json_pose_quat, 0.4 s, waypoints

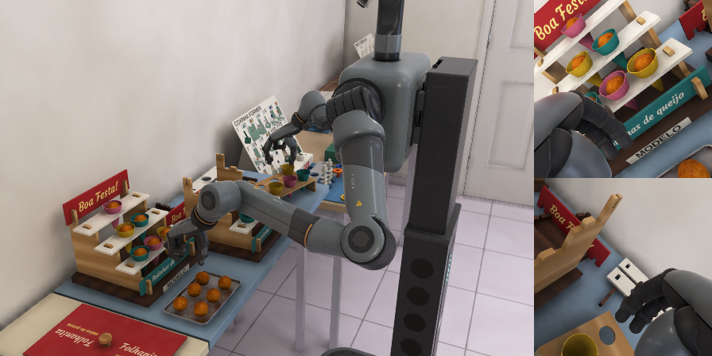R 411 -168 166, 0 0 -100, 98 19 0, 56, tips 16 11 123, 27 83 124, 6 83 124, -13 40 67. L 409 379 112, 0 0 -100, -100 -3 1, 46, tips 16 -15 124, 26 -78 125, 6 -78 124, -13 -40 67. Base. Camera -256 1287 837, 40 -81 -42, -90 -44 -1
{"right": {"position": [0.411, -0.168, 0.166], "rotation": [0.002, 0.637, 0.771, 0.001], "gripper": 0.056, "thumb": [0.016, 0.011, 0.123], "index": [0.027, 0.083, 0.124], "middle": [0.006, 0.083, 0.124], "ring": [-0.013, 0.040, 0.067]}, "left": {"position": [0.409, 0.379, 0.112], "rotation": [0.003, 0.716, -0.698, -0.001], "gripper": 0.046, "thumb": [0.016, -0.015, 0.124], "index": [0.026, -0.078, 0.125], "middle": [0.006, -0.078, 0.124], "ring": [-0.013, -0.040, 0.067]}, "base": [0.000, 0.000, 0.000]}

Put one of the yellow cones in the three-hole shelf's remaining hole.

{"right": {"position": [0.448, -0.312, 0.118], "rotation": [-0.005, 0.631, 0.775, -0.002], "thumb": [0.017, 0.011, 0.123], "index": [0.026, 0.082, 0.124]}, "left": {"position": [0.410, 0.378, 0.112], "rotation": [0.003, 0.717, -0.698, -0.002]}}
